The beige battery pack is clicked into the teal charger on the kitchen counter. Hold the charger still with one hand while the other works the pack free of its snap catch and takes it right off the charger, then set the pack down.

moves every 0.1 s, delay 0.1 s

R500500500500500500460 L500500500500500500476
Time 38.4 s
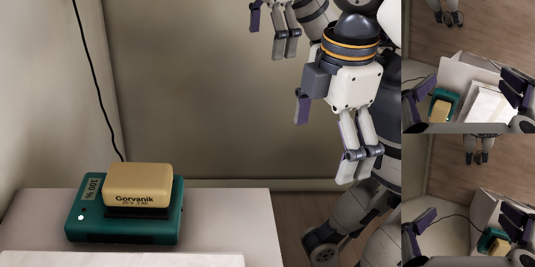C537 R532585439500600500531500405120e546560497 L542590364500600500531500405120e598565344

R498501499499500500460 L498500500
R495502497498500501460 L495501501500501501500
R485505492496500503500 L487503503500502503500
R473508485493499504500 L477505505499504506500
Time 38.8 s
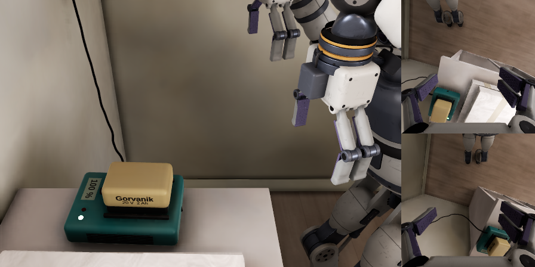C537 R530585438499600498531499405119e545560497 L541590364499600500530500405109e598565344

R462511480490498506460 L468507506499505507500
R456513477487498507460e485513500 L462509507499505508500
R454513475486499508460e484515500 L460509507498506510500
R454514474486499509460e484516500 L459509508498506510500
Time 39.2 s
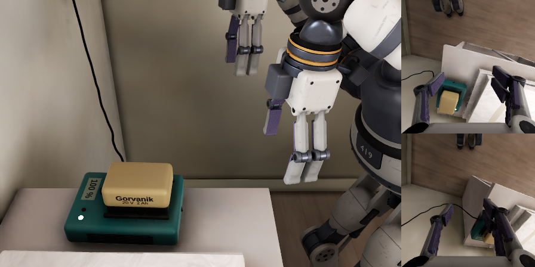C537 R514590429492598483534487407051e541564496 L527593366489599499523502403096e592566348

R454513475486499509461 L459508508499506510500
R454513475486498508500 L459509508499506510500
R453513475486498508500 L460509507499506511500
R454514474486499509500 L459508507499506511500
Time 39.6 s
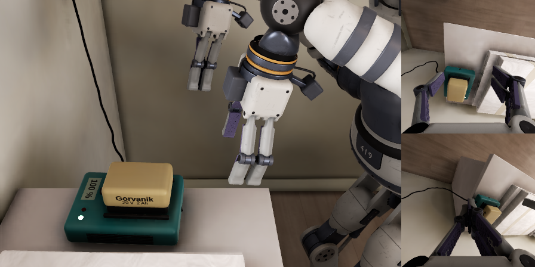C537 R495596419482592465538473411000e534570494 L510597370476597499514502401096e584568352

R454513475486499509500e484521496 L459508508499506510500
R454512475486499509500e484523493 L459509508498506510500e481512510
R453513475486499509500 L459509508498506511500
R454514475486499509500 L460509507499506510500
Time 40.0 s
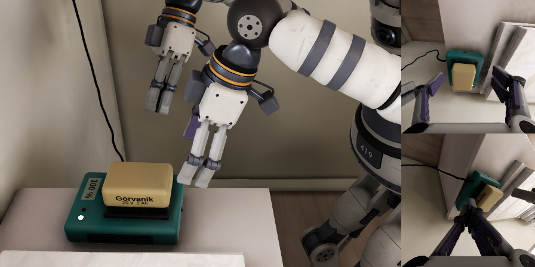C537 R476602408473581448543462418000e528578490 L493601373463593500505502400096e576572357

R456512476486499508500 L462507507499506510500
R459511478487499507500 L464507507499505509500
R469508484490499506500 L473505505499503507500
R481504490494500505500 L483502503499502505500
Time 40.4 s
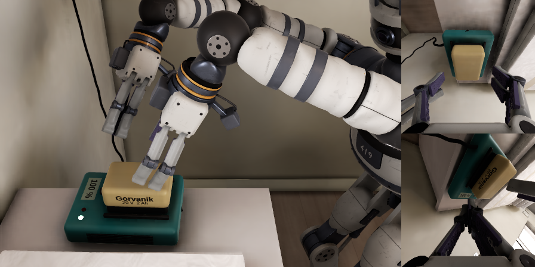C537 R457607398467567433550452428000e523590481 L477605376452588502496501400096e567578365

R492501495 L492500501
R497500498
hold
L500500500
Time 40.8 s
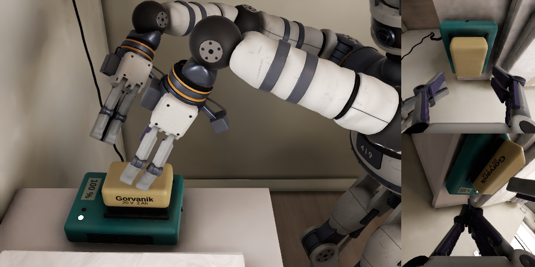C537 R455608397465564432550451429000e523591479 L475605376450587502496500400096e566579366

hold
R500502498 L500501500
R499506496 L499503500
R497514492 L496508500
R494523487 L494514500
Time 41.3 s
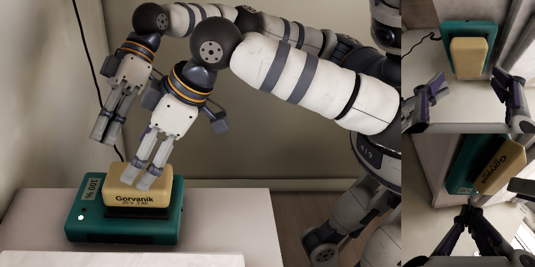C537 R455609396465564432550451429000e523592479 L475605376450586502496500400096e566579366

R493528484 L492519500
R494526485 L491521500
R495520490 L491519500
R497514494 L492518500
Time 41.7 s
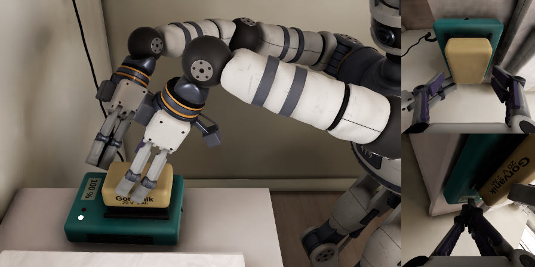C537 R452619390466564432550451429000e522597472 L471613376450587502496500400096e564582366

R498511496 L493515500
R498510497 L496510500500500500460
R498512497500500500500 L498505500500500500460
R497514496 L498502499500500500460
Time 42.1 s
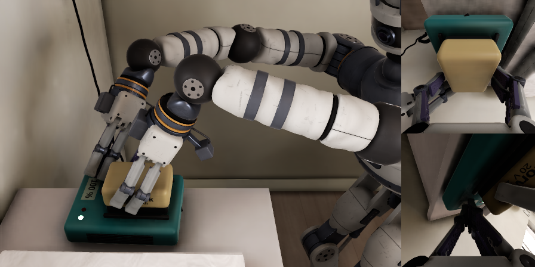C537 R452623388465563431551451429000e522599471 L469618376450587502496500400096e562585366

R497515496
L498501499500501500460
L498501500501501500460
L498501501501501500490
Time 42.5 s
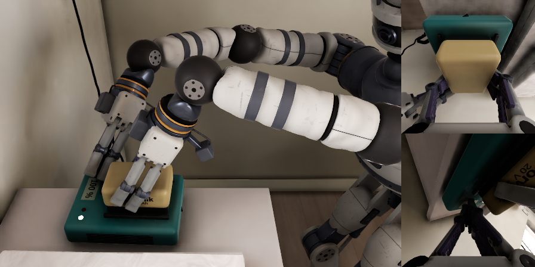C537 R452623388465563430551450430000e522600471 L469619376450586501496499400073e562586366

L498501501501501500490
L498501501501501500490
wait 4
L498499501
L499497501
L499494501
L501490501
L502485500
L503480500
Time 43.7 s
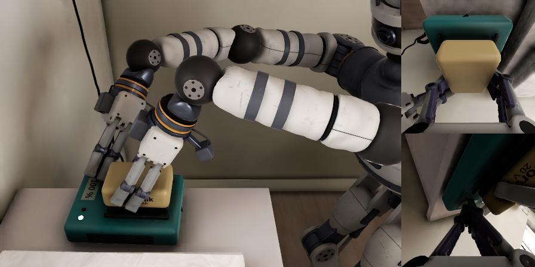C537 R451623388466563430550449430000e522600471 L469619376450587502496499400073e562585366

L506474499
L505479497
L503480496
L502485497
